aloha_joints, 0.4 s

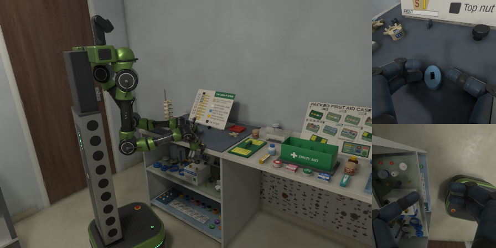R joints 25 -13 115 28 -68 134, 437 -334 769, 8 -4 -100, -95 -30 -6, 45, tips 0 -31 129, 12 31 131, -12 31 131. L joints -35 18 71 -43 -44 151, 670 21 819, 63 62 -47, 59 -77 -24, 35, tips 0 26 129, 12 -26 130, -12 -26 131. Torso joints 583. Base. Camera -383 -1523 1507, 50 80 -32, 83 -55 -6
[-0.608, 0.320, 1.244, -0.752, -0.765, 2.631, 0.28, 0.000, 0.026, 0.129, 0.012, -0.026, 0.130, -0.012, -0.026, 0.131, 0.431, -0.219, 2.007, 0.481, -1.185, 2.344, 0.36, 0.000, -0.031, 0.129, 0.012, 0.031, 0.131, -0.012, 0.031, 0.131, 0.583, 0.000, 0.000, 0.000]

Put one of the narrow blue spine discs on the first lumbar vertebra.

[-0.607, 0.319, 1.242, -0.752, -0.767, 2.631, 0.20, 0.000, 0.019, 0.127, 0.012, -0.020, 0.129, -0.012, -0.019, 0.129, 0.431, -0.219, 2.008, 0.481, -1.185, 2.345, 0.35, 0.000, -0.031, 0.129, 0.012, 0.031, 0.131, -0.012, 0.031, 0.131, 0.583, 0.000, 0.000, 0.000]
